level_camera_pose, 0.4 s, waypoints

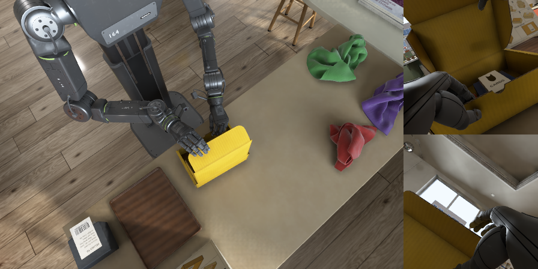R -37 708 247, 65 47 -60, 28 -88 -38, 69, tips 12 -1 105, 17 81 105, 6 81 106, -10 81 102, -24 80 90. L -5 888 378, -22 89 -40, -48 25 84, 1, tips 14 -33 104, 18 -47 105, 4 -46 105, -10 -45 102, -23 -46 92. Base. Camera 944, -5 92 38, 100 6 0
R491677312565547440528412462069t500500500i500500500m500500500r500500500l500500500 L499722345478589460452525584001t500500500i500500500m500500500r500500500l500500500 B500500500

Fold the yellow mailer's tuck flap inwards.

R492675313559565452533427440081t500490498i500509499m498510499r500509500l501507497 L499720345478589460452525584029t499516500i500487500m499486500r500486500l500487500
